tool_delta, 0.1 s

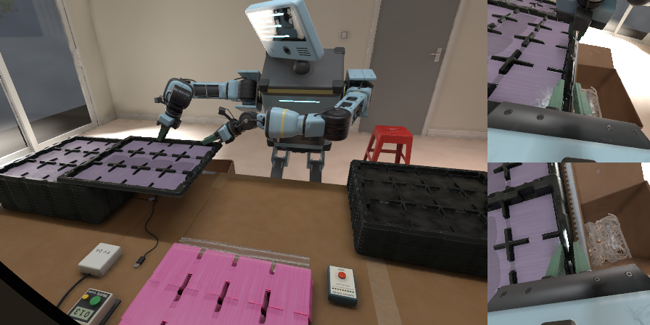R -364 390 1044, -52 85 10, 22 3 97, 19. L -166 393 996, -87 45 20, 24 3 97, 18. Camera 560, -1 45 89, 100 3 0

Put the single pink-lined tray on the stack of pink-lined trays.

R499500499500499499482 L503500500500501499482
